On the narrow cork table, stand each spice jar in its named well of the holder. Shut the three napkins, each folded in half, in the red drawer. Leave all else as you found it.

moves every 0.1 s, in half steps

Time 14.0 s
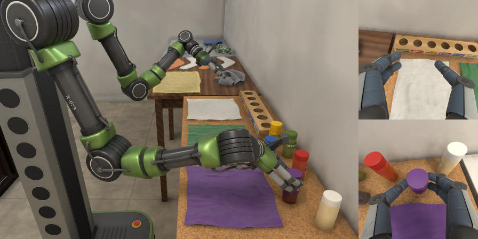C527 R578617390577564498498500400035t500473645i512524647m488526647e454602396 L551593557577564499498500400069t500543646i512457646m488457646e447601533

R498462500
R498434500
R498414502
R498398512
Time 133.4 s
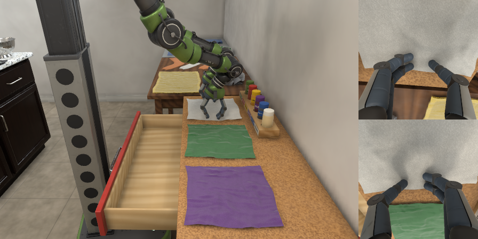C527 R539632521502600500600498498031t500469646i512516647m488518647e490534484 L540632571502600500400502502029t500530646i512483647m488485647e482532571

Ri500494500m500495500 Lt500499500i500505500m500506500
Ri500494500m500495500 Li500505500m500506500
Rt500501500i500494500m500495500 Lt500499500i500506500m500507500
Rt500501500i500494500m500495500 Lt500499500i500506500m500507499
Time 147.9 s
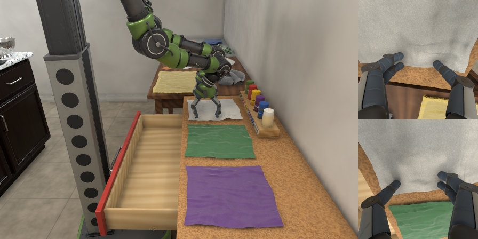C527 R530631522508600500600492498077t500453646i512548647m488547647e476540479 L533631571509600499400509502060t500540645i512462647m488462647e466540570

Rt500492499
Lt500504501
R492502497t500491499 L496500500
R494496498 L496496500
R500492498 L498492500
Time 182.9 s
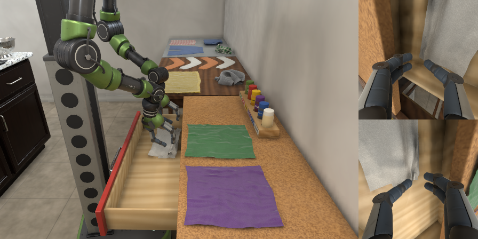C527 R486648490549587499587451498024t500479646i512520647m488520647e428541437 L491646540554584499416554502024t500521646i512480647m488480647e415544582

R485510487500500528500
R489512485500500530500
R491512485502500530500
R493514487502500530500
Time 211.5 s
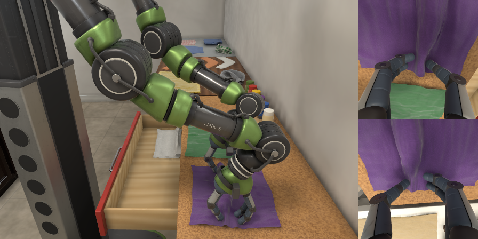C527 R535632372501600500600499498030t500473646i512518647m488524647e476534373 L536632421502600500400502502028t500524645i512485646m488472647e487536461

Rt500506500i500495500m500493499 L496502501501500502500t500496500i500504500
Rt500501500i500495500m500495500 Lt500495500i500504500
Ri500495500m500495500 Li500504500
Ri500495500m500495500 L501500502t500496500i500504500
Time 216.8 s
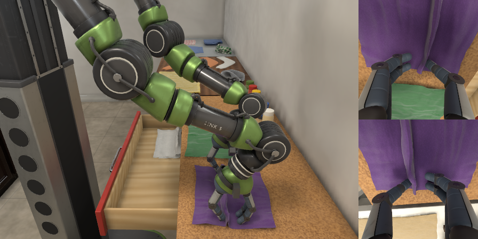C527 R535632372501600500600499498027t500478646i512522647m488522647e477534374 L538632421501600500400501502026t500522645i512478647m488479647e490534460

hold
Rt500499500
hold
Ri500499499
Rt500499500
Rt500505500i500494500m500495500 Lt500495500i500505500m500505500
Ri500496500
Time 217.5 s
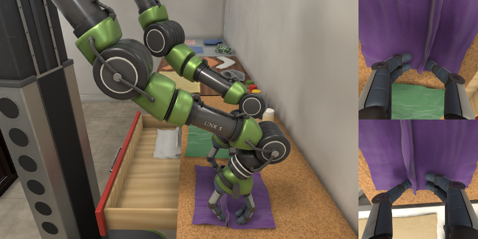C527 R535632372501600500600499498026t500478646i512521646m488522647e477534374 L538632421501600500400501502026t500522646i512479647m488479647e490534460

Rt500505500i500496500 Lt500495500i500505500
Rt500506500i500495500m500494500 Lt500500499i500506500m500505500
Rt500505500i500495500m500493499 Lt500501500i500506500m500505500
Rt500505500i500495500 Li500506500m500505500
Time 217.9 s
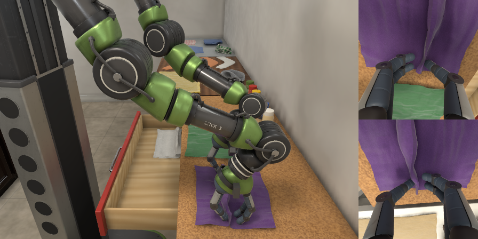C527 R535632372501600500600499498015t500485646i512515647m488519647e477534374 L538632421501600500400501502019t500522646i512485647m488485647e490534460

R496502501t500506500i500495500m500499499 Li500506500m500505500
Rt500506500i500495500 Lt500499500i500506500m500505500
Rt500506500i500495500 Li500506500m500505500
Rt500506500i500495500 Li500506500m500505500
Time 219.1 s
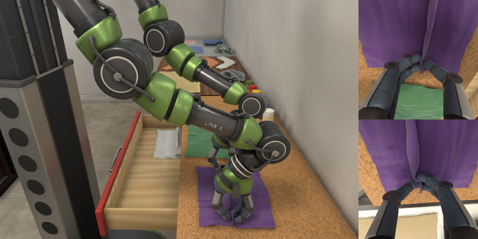C527 R535632372500600500600500498000t500494647i512505647m488514646e477533374 L538632421501600500400501502000t500516644i512499645m488499645e490534460

Li500502499
Lm500501500
hold
hold
Lt500498500
hold
Li500502500
Lm500501500
Lt500498499
Lt500497499i500502499m500502499
Li500502499
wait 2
Rt500511495i500491496m500497499 Lt500494498i500504498m500504498
Rt500512495i500490496m500496499 Li500505498m500505498
Rt500512494 Lt500494498
Rm500497499 Lt500494498
R500500500499500498500 L498498501
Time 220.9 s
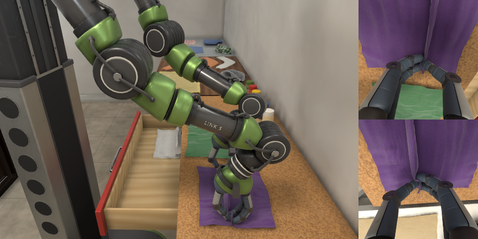C527 R535632372500600500600500498000t500494646i512505647m488511645e477534374 L538632421501600500400501502000t500514644i512501645m488500645e490534460

R498496501499500496500 L499494502499500498500i500505498m500505498
R499490502498500494500 L499488502499500496500
R499486502500500492500 L499484502498500494500
R497480503500500492500 L497480503500500492500
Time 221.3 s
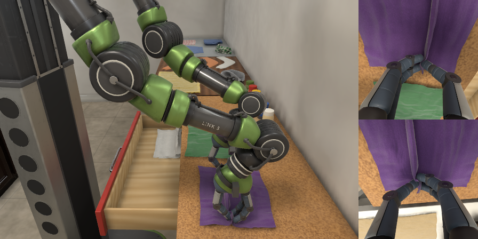C527 R535631372503600500600497498000t500495646i512505648m488511645e474535374 L538631421502600500400502502000t500514644i512502645m488501645e488536461

R496478501499502490500 L494478502499500490500t500493498
R494476500499502488500 L494474502501500487500
R494474500501500487500 L494474502501500487500
R494474500501500487500 L496474501501500487500m500506498
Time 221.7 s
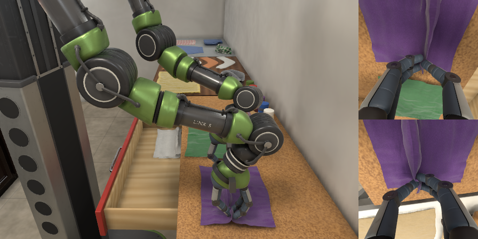C527 R535627372509600500600491498000t500495646i512505648m488511645e467538374 L538627421508600500400508502000t500514644i512501646m488500646e482539464

R496476501501500487500 L496476501499500488500
R496480501499500488500 L496478501499500488500i500506497m500506497
R496482501499500488500 L496480501499500488500m500506497
R494486502 L494486502499500490500
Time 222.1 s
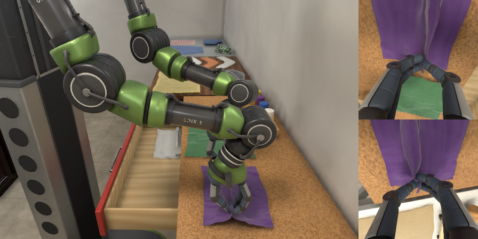C527 R534624372515599500599485498000t500495646i512505648m488511645e461541374 L538624421515599499401515502000t500514644i512501646m488501646e477541466

R496490501500500494500
L496496501
hold
hold
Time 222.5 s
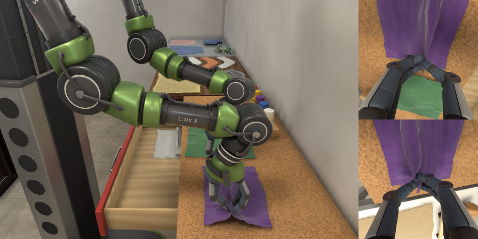C527 R534623372518598500598482498000t500495646i512505648m488511645e458542374 L537623421518598499402518502000t500514644i512502645m488501646e475541467

hold
R498492501499500496500 L498490501501500496500
R498482501500500492500 L498480501500500492500
R498472501499500488500 L496470501501500487500
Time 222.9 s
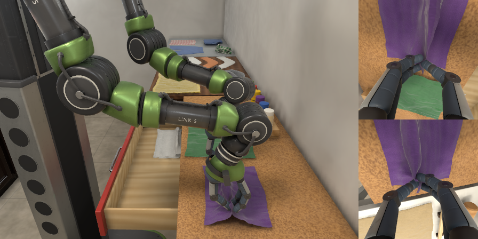C527 R534622372519598500598481498000t500495646i512505648m488511645e457542374 L538622421519598499402519502000t500514644i512502645m488501646e474542468

R496466501500500484500 L496464501500500485500
R496460499499500482500 L494460502499500482500
R496454499499500480500 L496454501499500480500
R496448499500500477500 L495448503500500477500
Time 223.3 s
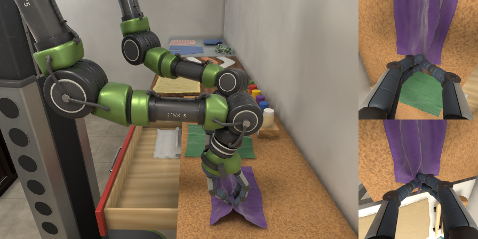C527 R534615372530596499596470498000t500495646i512505648m488511645e448544374 L537615421529596499404529502000t500514644i512502645m488501646e467544472

R494442502500500475500 L494440502499500473500
R490438503500500471500 L488434503500500471500
R484434502498500471500 L482432503500500471500
R471436506498500471500 L471434506501500473500
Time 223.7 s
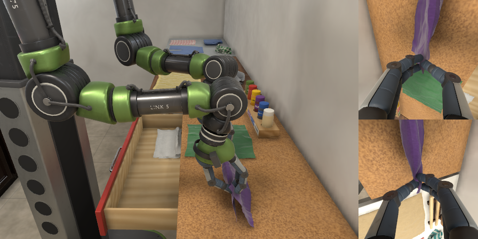C527 R534607372542591499591458498000t500495646i512505648m488511645e440545375 L536606422542591499409542502000t500514644i512502645m488501646e461545475

R458440507500500475500 L459440509500500475500
R445456511 L445456513
R434472516499500490500 L436472515
R429486519 L428486517
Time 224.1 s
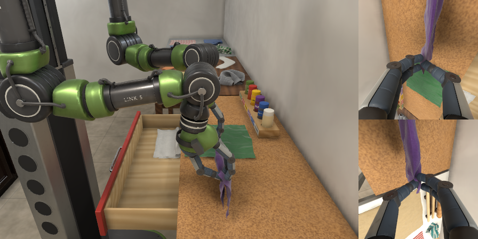C527 R526599373551586499586449498000t500495646i512505648m488511645e427546375 L529598423551586499414551502000t500514644i512502645m488501646e453546482

R425494520 L425494522
R425496522 L424496525
R424496525 L424498527
R424498527 L424498527
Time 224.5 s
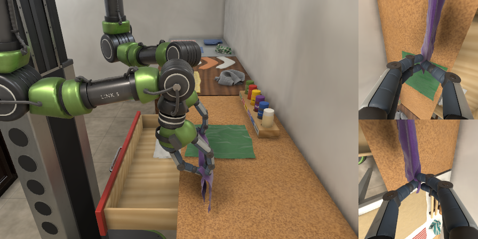C527 R515598377552585499585448498000t500495646i512505648m488511645e415545374 L518597426551586499414551501000t500514644i512502645m488501646e445546490

R425498529 L425500531
R428500534 L428500534
R432502539501500502500 L432502539
R435504544501500504500 L436504546501500502500
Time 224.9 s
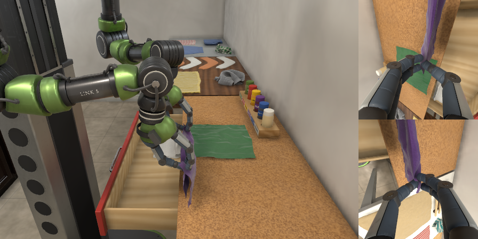C527 R504598382552585498585448498000t500495646i512505648m488511645e404542372 L506597431551586499414551502000t500514644i512502645m488501646e439544499

R438506548 L439506550
R441506551502500506500 L442506553499500504500
R444508553 L444508553500500506500
R444508553502500506500 L444510553500500508500
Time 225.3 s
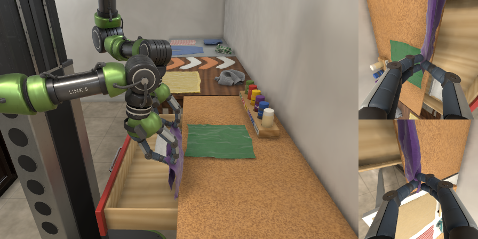C527 R493599391550587499587450498000t500495646i512505648m488511645e399540364 L496598440549587499413549501000t500514644i512502645m488501646e430540510

R443512551500498508500 L443512551500500508500
R440514547500498508500 L440514547500500508500
R437516542501498510500 L437516542500500508500
R435520536501500512500 L438522538501500510500
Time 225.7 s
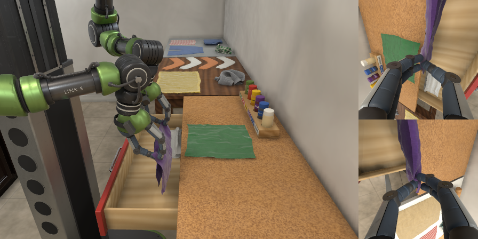C527 R485601398546589499589454499000t500495646i512505648m488511645e398539358 L488600447546589499411546501000t500514644i512502645m488501646e426536517

R437526534502500514500 L437526534501500512500
R438532529502500514500 L438532531500500515500
R438536525500500516500 L439536527500500516500
R441538520501500518500 L442540522501500518500
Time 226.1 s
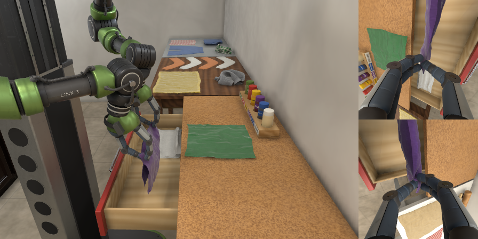C527 R475606403540592499592460498000t500495646i512505648m488511645e399538353 L477605452540592499408540501000t500514644i512502645m488501646e424533523

R444538515501500518500 L444542515501500520500
R447538510501500520500 L447540510501500520500
R448538506501500520500 L450540505499500521500
R451536503501500520500 L453538502499500521500
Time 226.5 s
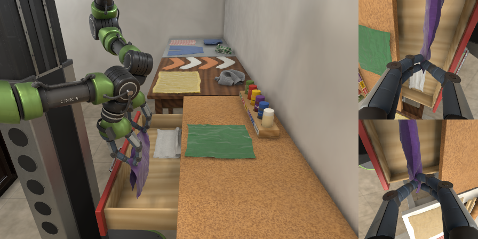C527 R466612405530595499595470498000t500495646i512506648m488511645e401538350 L469611454530596499404530502000t500514644i512502645m488501646e425532525

R455536502501500520500 L455536502499500521500
R461534500501500520500 L461534500499500521500
R467534501501500520500 L465534499501500518500
R471532500501500520500 L471534500501500518500
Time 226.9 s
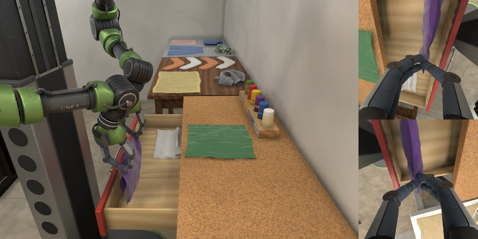C527 R459618405519598500598481498000t500495646i512506648m488511645e402538351 L462617454519598499402519501000t500514644i512502645m488501646e426533524

R477530500501500518500 L477532500501500518500
R482528501500500516500 L482530501500500516500
R485528500500500515500 L485528500500500515500
R487524499500500515500 L489526499500500515500
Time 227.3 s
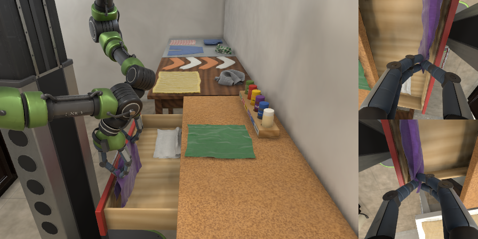C527 R455622405510600500599490498000t500495646i512506648m488511645e403539353 L458622455510600500400510502000t500514644i512502645m488501646e426534521

R491522498499500513500 L494522500499500513500
R494518500501500510500 L494520500501500510500
R496516501500500508500 L494516502500500508500
hold
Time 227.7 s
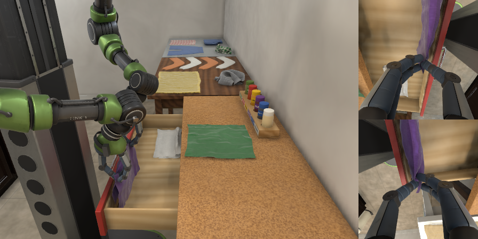C527 R454626405504600500600496498000t500495646i512506648m488511645e405540356 L457626454504600500400504502000t500514644i512502645m488501646e425536518

R498506501 L500506500
hold
hold
hold
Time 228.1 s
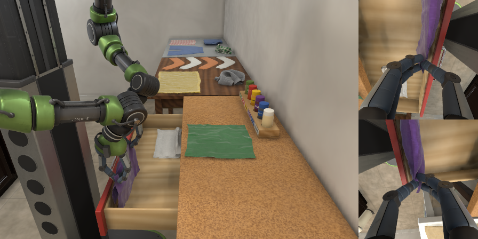C527 R454627405502600500600498498000t500495646i512506648m488511645e405541356 L457627454502600500400502502000t500514644i512502645m488501646e425536517

hold
hold
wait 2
R500508500501500502500 L498506501501500502500
R500516500 L500516500
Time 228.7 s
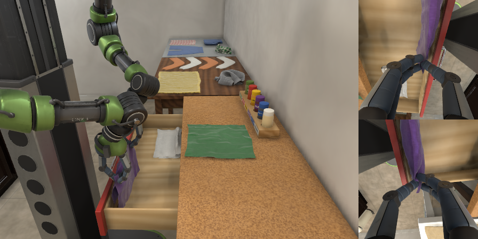C527 R454627405502600500600498498000t500495646i512506648m488511645e405541356 L457627454502600500400502502000t500514644i512502645m488501646e425536517

R502524499 L500524500501500504500
R502530499501500502500 L502530499
R508530500 L506530500
R514528498 L515528500
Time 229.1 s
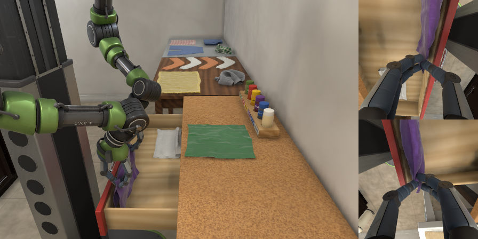C527 R455632405501600500600499498000t500495646i512506648m488511645e408542359 L458632454501600500400501502000t500514644i512502645m488501646e426537514

R522524498 L523524500
R529520498 L527520501
R531518498 L531518498
R531518498 L531520498
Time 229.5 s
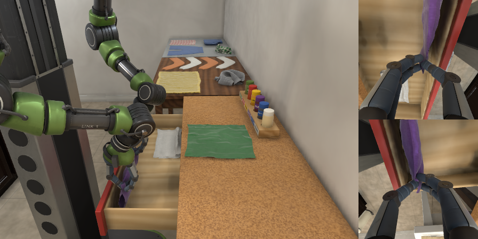C527 R459635405501600500600499498000t500495646i512506648m488511645e411543362 L462635454500600500400500502000t500514644i512502645m488501646e427539508

R529520498 L529522500
R529522500 L529522500
R527524501 L527524501499502498500
R527526499499500498500 L527524499
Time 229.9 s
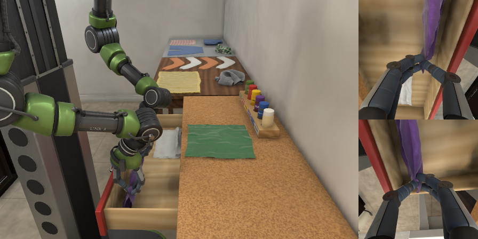C527 R463639405501600500600499498000t500495646i512506648m488511645e414544365 L466639454501600500400501502000t500514644i512502645m488501646e427540505

R525526500 L525526500
R525526500499500496500 L525526500499500498500
R525526500 L525526500
R524526498 L525526500501500496500
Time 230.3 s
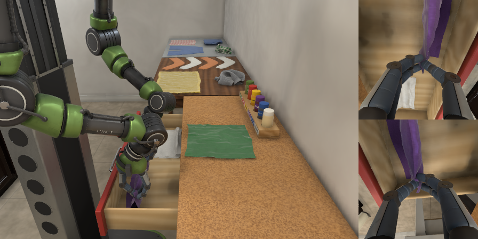C527 R468643405502600500600498498000t500495646i512506648m488511645e418545368 L471644454502600499400502502000t500514644i512502645m488501646e430542500

R522526498499500498500 L522526498
R520526499 L522526498
R519526501501500498500 L518526499
R516524500 L518524499499500498500
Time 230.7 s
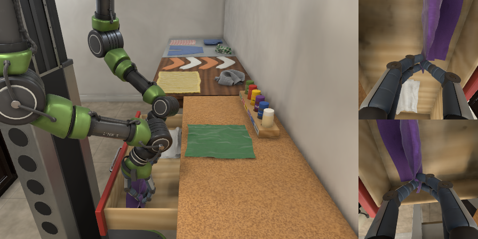C527 R471647405503600500600497498000t500495646i512506648m488511645e421545370 L474647454503600500400503502000t500514644i512502645m488501646e433543498

R516522500 L516522500
R514518498499500498500 L513518501
R508514500 L508512500
hold
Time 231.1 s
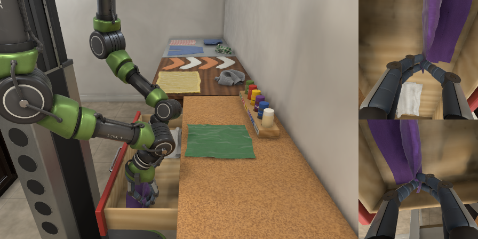C527 R473650405504600500600496498000t500495646i512506648m488511645e424546372 L476650454503600500400503502000t500514644i512502645m488501646e435544495

hold
hold
L498500501
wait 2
R504504499 L502504501
R508508500 L506510500
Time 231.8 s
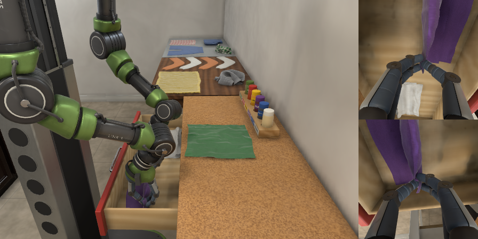C527 R473651405504600500600496498000t500495646i512506648m488511645e425546372 L476651454504600500400504502000t500514644i512502645m488501646e435544495

R512514499 L512516499
R512518499501500502500 L514518498
R515520500 L515520500501500502500
R515522500 L515520500
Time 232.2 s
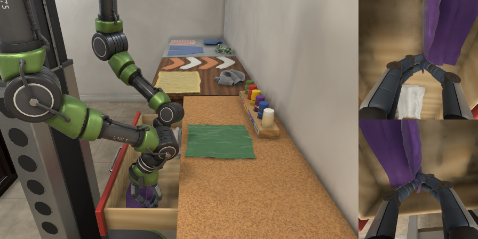C527 R476654405503600500600497498000t500495646i512506648m488511645e429546375 L479654454503600500400503502000t500514644i512502645m488501646e439545492

R512522499501500502500 L513522501
R512522499499500502500 L512522499499500502500
R510520499 L510520499
R508518500499500502500 L508520500501500504500
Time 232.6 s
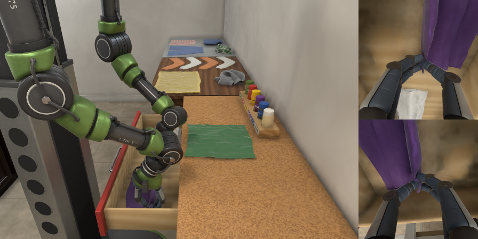C527 R478657405502600500600498498000t500495646i512506648m488511645e433546376 L481657454502600499400502502000t500514644i512502645m488501646e441545490

R506516500501500504500 L508518500
R506516500 L504516501501500502500
R504514501 L504514499
R500514500 L500512500501500502500
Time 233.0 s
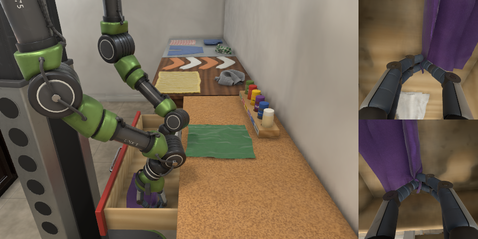C527 R479660405500600500600500498000t500495646i512506648m488511645e438546378 L482660454501600500400501502000t500514644i512502645m488501646e445546487

R500510500 L500512500
R499508498 L500508500501500502500
R499506498
R498504499499500502500
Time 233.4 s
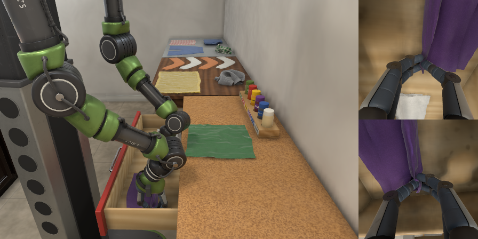C527 R479661405500600500600500498000t500495646i512506648m488511645e439545379 L482661454499600500400499502000t500514644i512502645m488501646e447546486

L498502501
hold
R498502499500500500500
hold
hold
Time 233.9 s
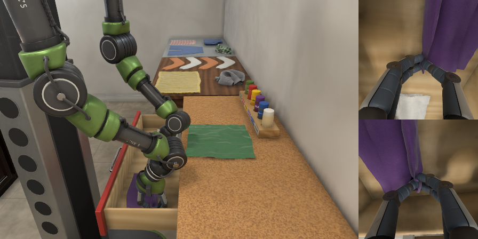C527 R479661405499600500600501498000t500495646i512506648m488511645e440545379 L482661454499600500400499502000t500514644i512502645m488501646e447546486

hold
Rt500509496i500492496m500498499 L496502501t500494498i500503498m500504498
Rt500499498i500500498m500502500 Lt500499499i500494500m500494500
Rt500488500i500510499m500506501 L494502502t500504501i500483501m500484501
Rt500484500i500513499m500507501 Lt500507502i500480502m500481501
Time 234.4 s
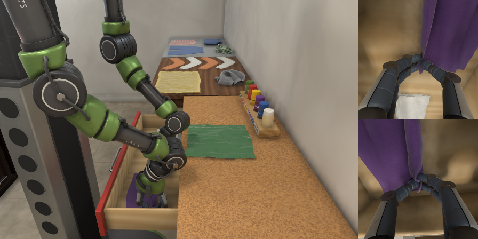C527 R479661405499600500600501498004t500491645i512509646m488514646e440545379 L482661454499600500400499502004t500514644i512493646m488493646e447546486

Rt500484501i500514500m500506501 L494500500t500508502i500483501m500484501
R496500501t500489501 L492500500t500508502i500491501
Rt500493500i500503500 Lt500507501m500497500
Rt500495500 L490502501t500506501i500499500
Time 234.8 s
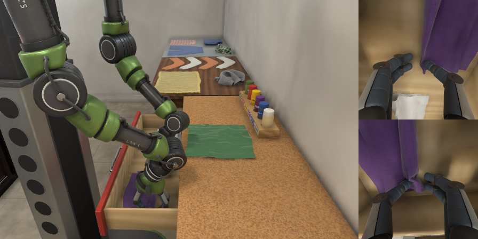C527 R478661405499600500600501498024t500478645i512520646m488518646e440545379 L481661454499600500400499502022t500520645i512481647m488481647e446546486

R498500499 Lt500505501
Rt500499501 L492502500
hold
Rt500501501 Lt500503502
R498500501
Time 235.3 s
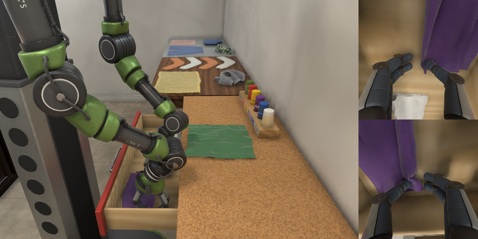C527 R478661405499600500600501498025t500477646i512520646m488519646e440545379 L480661454499600500400499502023t500521645i512481647m488481647e446546487

Rt500502500
Rt500502500
Rt500503500 Lt500503501
R498498501499500496500 L496500501499500496500
R496494501499500490500t500502500 L494496502499500490500
R494490502500500484500 L492492500500500484500t500502501
